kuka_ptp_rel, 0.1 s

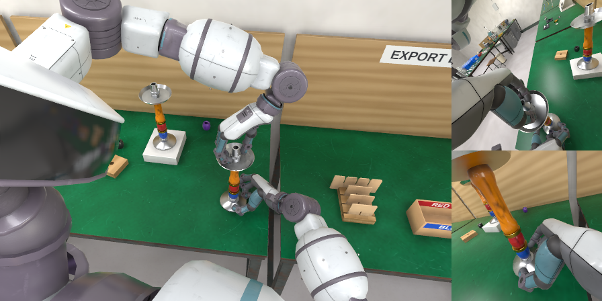R joints 39 38 -38 102 79 -42 17, 604 -26 22, -27 72 -64, 93 36 1, 37, tips 22 18 143, 22 98 144, 9 54 93. L joints 122 13 -109 91 117 -105 -150, 602 -23 246, 1 0 -100, 70 -71 1, 31, tips 26 -33 154, 33 -84 155, 8 -83 154. Torso joints 482. Base. Camera 56 -215 865, 64 26 -73, 39 -92 1

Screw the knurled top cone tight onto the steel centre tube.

R: PTP_REL {A1 0.03, A2 0.04, A3 0.03, A4 0.07, A5 0.00, A6 -0.01, A7 0.04}
R: GRIP(34.7)
L: PTP_REL {A1 -0.37, A2 1.16, A3 0.50, A4 -0.70, A5 2.72, A6 2.25, A7 6.24}
L: GRIP(34.6)
L: SET_index({index_x 0.1, index_y 1.6, index_z 0.0})
L: SET_middle({middle_x 0.5, middle_y 1.3, middle_z 0.0})
